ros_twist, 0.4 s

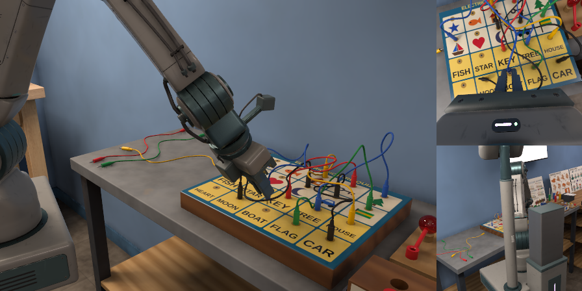R 492 -264 909, 57 4 -82, 6 -100 -1, 10. Base. Camera 96 -759 1222, 48 81 -34, 86 -51 0

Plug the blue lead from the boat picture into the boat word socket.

twist: {linear: {x: -0.004, y: -0.001, z: -0.014}, angular: {x: 0.00, y: 0.00, z: 0.00}}
gripper: {position: 0.000}
cmd_vel: {linear: {x: 0.000, y: 0.000}, angular: {z: 0.000}}
